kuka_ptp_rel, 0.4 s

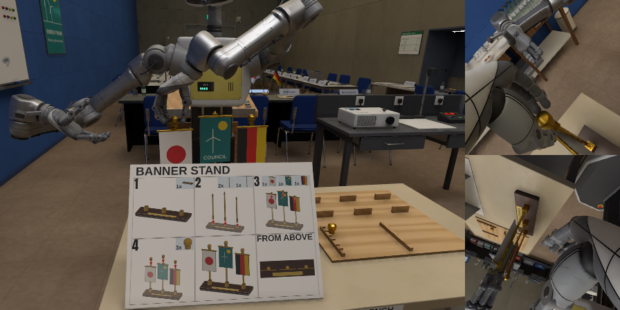R joints -10 53 20 88 -53 100 -76, 407 -427 293, 23 91 33, -10 36 -93, 104, tips 9 -10 133, 25 112 135, 7 113 135, -11 113 131. L joints 112 26 -111 88 -20 37 110, 494 -173 312, 0 1 -100, 35 94 1, 32, tips 15 -26 134, 25 -74 135, 6 -75 135, -11 -75 131. Torso joints 788. Base. Camera 1476 -156 509, -94 16 -31, 16 99 2

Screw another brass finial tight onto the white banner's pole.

R: PTP_REL {A1 0.06, A2 0.00, A3 -0.06, A4 0.06, A5 -0.04, A6 -0.08, A7 0.09}
L: PTP_REL {A1 1.48, A2 0.73, A3 -1.60, A4 2.41, A5 0.09, A6 -4.65, A7 4.82}
L: GRIP(20.0)
L: SET_thumb({thumb_x 1.1, thumb_y -7.0, thumb_z 0.1})
L: SET_index({index_x 0.0, index_y 6.3, index_z 0.0})
L: SET_middle({middle_x 0.8, middle_y 4.9, middle_z 0.1})
L: SET_ring({ring_x 0.0, ring_y 6.7, ring_z 0.1})
